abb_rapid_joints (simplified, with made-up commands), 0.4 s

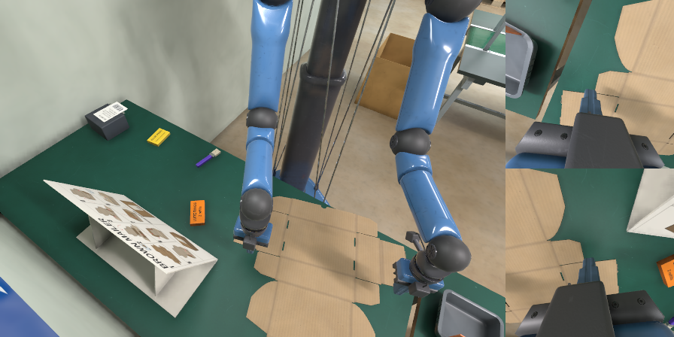R joints -3 15 86 0 -98 11, 540 -196 84, 4 -1 -100, -14 -99 0, 0. L joints 1 26 70 0 -93 -9, 601 219 83, 4 -1 -100, -15 -99 0, 0. Torso joints 759. Base. Camera 859 -193 841, -63 -3 -78, -11 99 5
T_ROB_R: MoveAbsJ [-2.7,15.4,85.5,-0.4,-98.4,10.5], v10, fine, tool0;
T_ROB_R: g_MoveTo 0.0;
T_ROB_L: MoveAbsJ [0.5,25.9,69.6,0.4,-93.0,-8.9], v10, fine, tool0;
T_ROB_L: g_MoveTo 0.0;
Set_torso [758.9];
Set_base [0.0,0.0,0.0];

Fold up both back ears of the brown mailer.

T_ROB_R: MoveAbsJ [-2.8,16.7,73.8,0.1,-90.6,11.2], v150, fine, tool0;
T_ROB_R: g_MoveTo 0.3;
T_ROB_L: MoveAbsJ [0.4,28.8,55.1,0.1,-83.9,-9.1], v150, fine, tool0;
T_ROB_L: g_MoveTo 0.2;
